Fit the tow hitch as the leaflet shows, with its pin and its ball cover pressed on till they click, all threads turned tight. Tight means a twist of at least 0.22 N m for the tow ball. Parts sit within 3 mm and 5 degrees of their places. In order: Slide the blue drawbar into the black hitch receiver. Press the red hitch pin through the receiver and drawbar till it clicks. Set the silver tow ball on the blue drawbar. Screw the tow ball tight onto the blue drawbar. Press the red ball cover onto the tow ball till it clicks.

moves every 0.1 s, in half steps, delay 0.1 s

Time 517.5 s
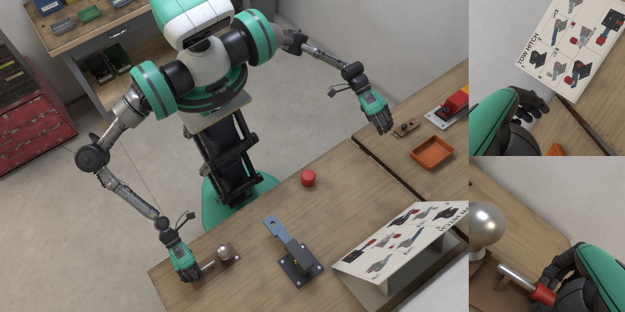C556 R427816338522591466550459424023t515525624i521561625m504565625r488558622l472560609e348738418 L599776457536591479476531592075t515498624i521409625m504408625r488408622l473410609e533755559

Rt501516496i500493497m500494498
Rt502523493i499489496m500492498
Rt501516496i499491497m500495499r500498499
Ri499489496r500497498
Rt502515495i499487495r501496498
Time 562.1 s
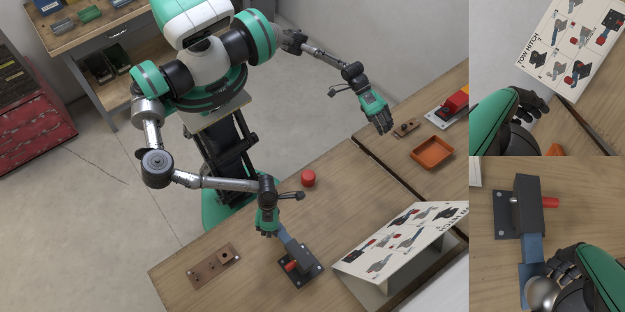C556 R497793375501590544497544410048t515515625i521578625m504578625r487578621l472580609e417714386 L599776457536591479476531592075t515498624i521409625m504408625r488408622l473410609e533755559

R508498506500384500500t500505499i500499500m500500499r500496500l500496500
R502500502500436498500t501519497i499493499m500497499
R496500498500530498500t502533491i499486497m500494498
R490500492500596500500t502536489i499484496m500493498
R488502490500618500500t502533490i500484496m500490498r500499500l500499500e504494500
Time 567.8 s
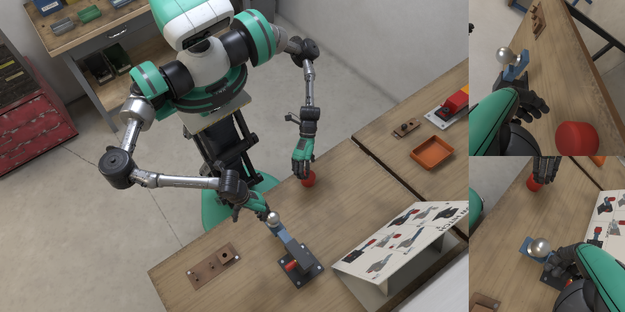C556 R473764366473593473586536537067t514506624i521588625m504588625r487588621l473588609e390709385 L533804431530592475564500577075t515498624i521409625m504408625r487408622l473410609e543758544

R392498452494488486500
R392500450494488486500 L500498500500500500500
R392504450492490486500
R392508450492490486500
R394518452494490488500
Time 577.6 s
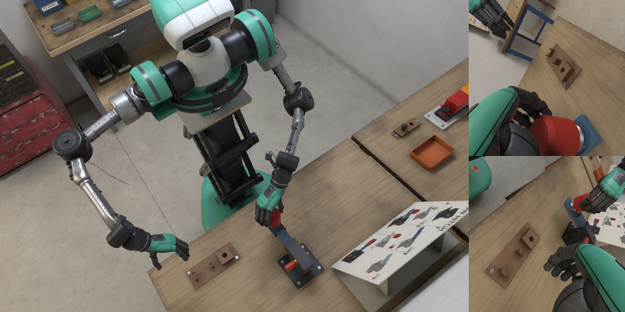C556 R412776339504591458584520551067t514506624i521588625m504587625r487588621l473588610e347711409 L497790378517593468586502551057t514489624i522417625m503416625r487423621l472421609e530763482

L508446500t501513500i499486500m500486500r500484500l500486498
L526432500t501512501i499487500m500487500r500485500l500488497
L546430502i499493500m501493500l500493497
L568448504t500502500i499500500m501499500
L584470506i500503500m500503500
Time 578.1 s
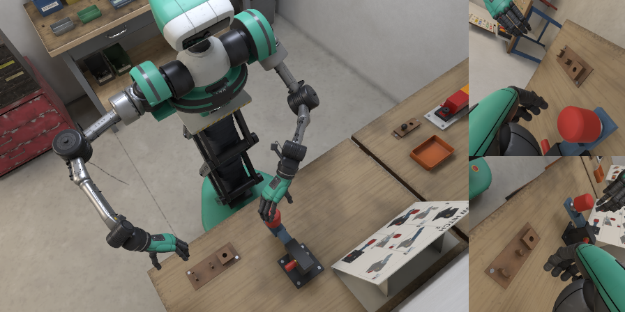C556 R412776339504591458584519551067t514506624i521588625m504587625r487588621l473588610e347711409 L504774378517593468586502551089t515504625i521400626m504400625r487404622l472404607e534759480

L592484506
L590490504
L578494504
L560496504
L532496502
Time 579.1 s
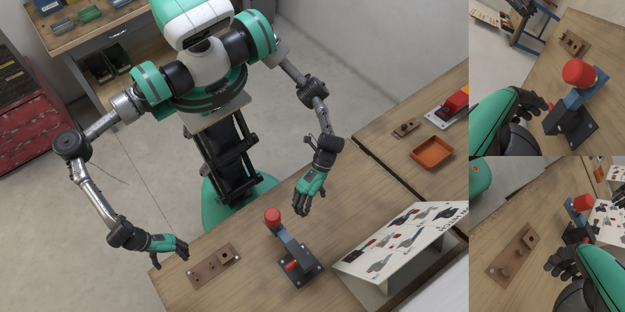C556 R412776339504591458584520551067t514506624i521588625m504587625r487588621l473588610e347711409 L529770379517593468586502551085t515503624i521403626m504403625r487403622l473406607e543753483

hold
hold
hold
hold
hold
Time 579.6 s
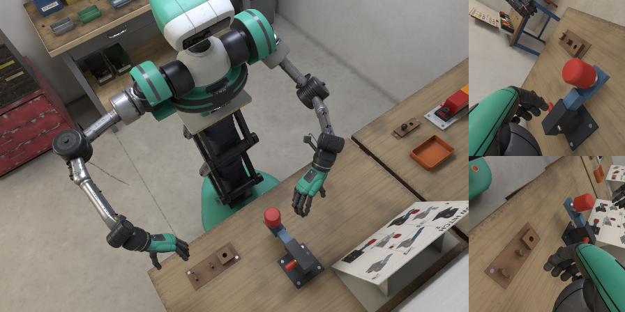C556 R412776339504591458584520551067t514506624i521588625m504587625r487588621l473588610e347711409 L529770379517593468586502551085t515503624i521403626m504403625r487403622l473406607e543753483

done
